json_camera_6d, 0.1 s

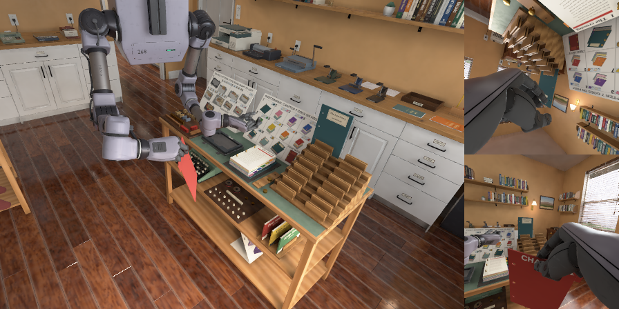R -178 -13 937, 32 25 92, 93 -28 -24, 0, tips 15 41 123, 21 52 126, 5 51 125, -12 43 55, -28 40 51. L 112 -182 1297, 81 -55 21, -58 -80 13, 20, tips 15 -29 124, 22 -64 125, 5 -65 125, -11 -40 66, -27 -38 59. Base. Camera 867, 8 -82 -56
{"right": {"position": [-0.178, -0.013, 0.937], "rotation": [-0.198, -0.926, 0.320, 0.927, -0.283, -0.245], "gripper": 0.000, "thumb": [0.015, 0.041, 0.123], "index": [0.021, 0.052, 0.126], "middle": [0.005, 0.051, 0.125], "ring": [-0.012, 0.043, 0.055], "little": [-0.028, 0.040, 0.051]}, "left": {"position": [0.112, -0.182, 1.297], "rotation": [-0.097, 0.224, 0.970, -0.581, -0.804, 0.127], "gripper": 0.020, "thumb": [0.015, -0.029, 0.124], "index": [0.022, -0.064, 0.125], "middle": [0.005, -0.065, 0.125], "ring": [-0.011, -0.040, 0.066], "little": [-0.027, -0.038, 0.059]}, "base": [0.000, 0.000, 0.000]}

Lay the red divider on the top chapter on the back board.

{"right": {"position": [-0.120, -0.023, 0.953], "rotation": [-0.269, -0.913, 0.306, 0.908, -0.346, -0.237], "gripper": 0.000, "thumb": [0.021, 0.077, 0.102], "index": [0.019, 0.031, 0.116], "middle": [0.005, 0.037, 0.117], "ring": [-0.012, 0.043, 0.055], "little": [-0.028, 0.041, 0.051]}, "left": {"position": [0.109, -0.185, 1.261], "rotation": [0.042, -0.165, 0.985, -0.597, -0.795, -0.108], "gripper": 0.021, "thumb": [0.015, -0.029, 0.125], "index": [0.022, -0.065, 0.126], "middle": [0.005, -0.065, 0.125], "ring": [-0.011, -0.040, 0.066], "little": [-0.027, -0.038, 0.059]}, "base": [0.000, 0.000, 0.000]}
